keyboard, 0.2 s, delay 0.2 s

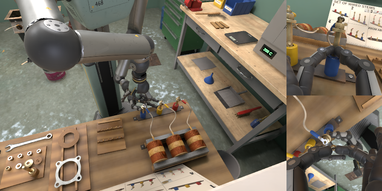R -5 601 466, 0 100 -1, -95 0 31, 4, tips 0 -13 129, 23 79 145, 0 9 131, -23 78 145. L 13 699 487, 43 -19 -88, -90 -10 -41, 0, tips 0 8 143, 23 -93 137, 0 -5 147, -23 -93 137. Base. Camera 762, 2 77 64, 100 -3 0

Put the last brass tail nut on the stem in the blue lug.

R> d3 f1 w1 x4
